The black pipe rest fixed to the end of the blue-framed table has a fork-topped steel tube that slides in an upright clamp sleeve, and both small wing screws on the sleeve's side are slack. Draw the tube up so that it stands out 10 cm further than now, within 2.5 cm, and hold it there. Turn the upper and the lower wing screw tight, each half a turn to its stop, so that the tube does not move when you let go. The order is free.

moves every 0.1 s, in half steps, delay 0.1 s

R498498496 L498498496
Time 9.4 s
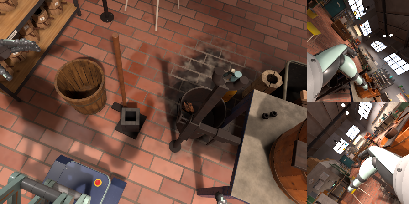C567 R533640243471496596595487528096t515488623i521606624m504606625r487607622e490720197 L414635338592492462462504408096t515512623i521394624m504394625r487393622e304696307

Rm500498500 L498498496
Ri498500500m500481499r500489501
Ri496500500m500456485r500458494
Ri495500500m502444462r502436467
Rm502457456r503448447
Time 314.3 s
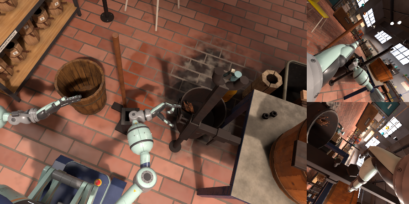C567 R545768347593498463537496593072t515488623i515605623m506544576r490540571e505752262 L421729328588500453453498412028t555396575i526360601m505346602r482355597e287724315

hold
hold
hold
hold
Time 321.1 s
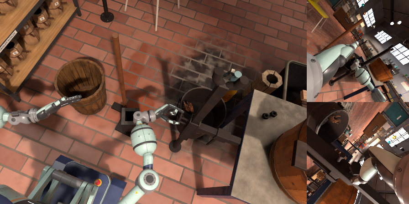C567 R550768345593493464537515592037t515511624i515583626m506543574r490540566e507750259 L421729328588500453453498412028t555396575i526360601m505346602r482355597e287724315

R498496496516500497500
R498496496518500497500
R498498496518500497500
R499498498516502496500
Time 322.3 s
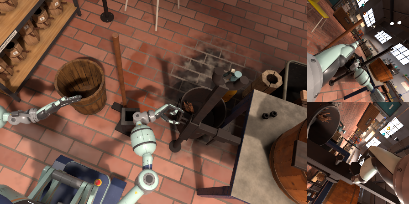C567 R550768345592497462538498593031t515515624i515579626m506543574r490540566e507752259 L421729328588500453453498412028t555396575i526360601m505346602r482355597e287723315

Ri500494500
Rt500504500i500499500
Rt500504500
Rt500504500
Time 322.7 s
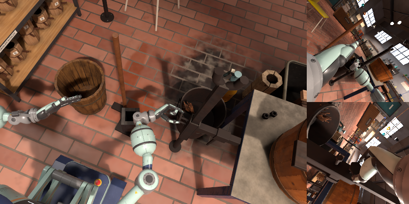C567 R550768345592497462538498593027t515519624i515577626m506543574r490540566e507752259 L421729328588500453453498412028t555396575i526360601m505346602r482355597e287724315

Rt500504500i501491499
Rt501516497i502479496m500500497r500501498
Rt502527492i504469491r500500497
R498498496503500501500t503530491i505467490m500500497
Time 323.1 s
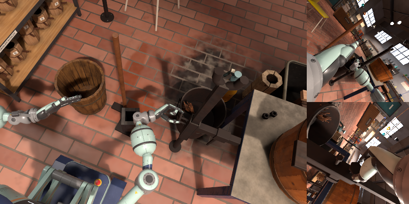C567 R550768345592497462538498593024t515520624i515575626m506543573r490541565e507752259 L421729328588500453453498412028t555396575i526360601m505346602r482355597e287723315

R498496496511500500500t503531490i505467489m500500497r500500497
R498496496518500497500m500500497r500500497
R498498496522500495500m500500497e486506513
R498498496522500495500t504530490m500500497r500500497
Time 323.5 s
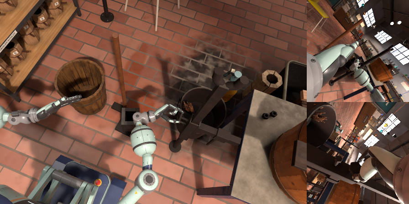C567 R550767345593499462538490592023t513521624i518575626m506543569r490540561e507753259 L421729328588500453453498412028t555396575i526360601m505346602r482355597e287723315

R498496496514500498500
R498498496506500499500t507530490m500500497r500501497
hold
Rt508530490m500500497r500501498
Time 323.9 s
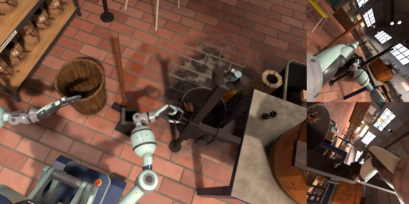C567 R550768345593501463537482591023t513521624i518575626m506544566r490541558e507753259 L421729328588500453453498412028t555396575i526360601m505346602r482355597e287724315

hold
hold
Rt508531490m500502499r500501499
hold
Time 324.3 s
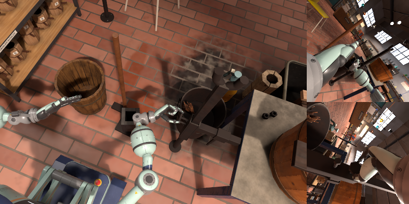C567 R550767345593501463537482591023t514521624i518575626m506544563r490542557e507753259 L421729328588500453453498412028t555396575i526360601m505346602r482355597e287723315

R498498496502500499500
R498498496506500499500
R498498496512500497500
R498500496516500497500
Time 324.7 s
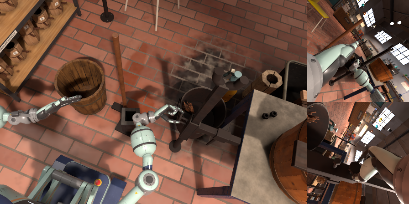C567 R550767345593502463537479591024t516521624i518575626m506545563r490543556e507753259 L421729328588500453453498412028t555396575i526360601m505346602r482355597e287724315

R498500496514500498500
R499500498508500499500
hold
hold
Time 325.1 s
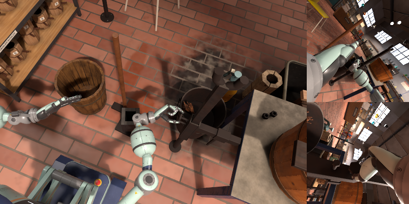C567 R550767345593504463536472589024t516521624i518575626m506545563r490543556e506754259 L421729328588500453453498412028t555396575i526360601m505346602r482355597e287724315

Rt505523495i500476494
Rt502507499i500493499
Rt500499500i501500500
Ri502501500
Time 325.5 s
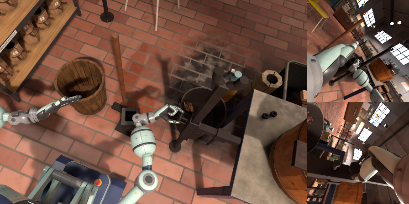C567 R550767345593504463536472589026t516520624i516575626m506545563r490543556e506754259 L421729328588500453453498412028t555396575i526360601m505346602r482355597e287724315

Ri501501500
Rt500500499
R498496496t500497500i500503500
Rt500491500i499507500m500499504r500499503
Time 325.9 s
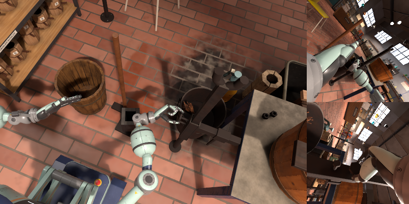C567 R550768345593504463536472589028t515518624i517577626m506545563r490543556e506754259 L421729328588500453453498412028t555396575i526360601m505346602r482355597e287724315

Rt500489500i499510500m500499506r500498506
Rt500493500i498507500r500497507
Ri499502500m500500506r500499506
Ri499498499m500500505r500500504
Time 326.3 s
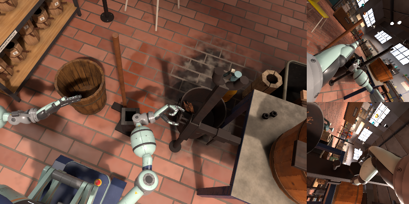C567 R550767345593504463536472589042t515508624i516586626m506544568r490540562e506754259 L421729328588500453453498412028t555396575i526360601m505346602r482355597e287724315

Rt500501500m500499505
Rr500500502
hold
R491498499
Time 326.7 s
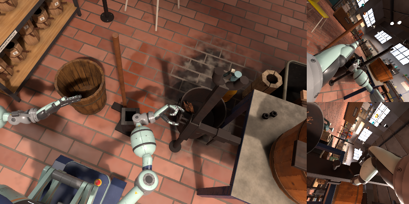C567 R550767345593504463536472589039t515509624i515584625m506543574r490540566e506754259 L421729328588500453453498412028t555396575i526360601m505346602r482355597e287723315

R482498503
R466498512
R453498518
R437498525
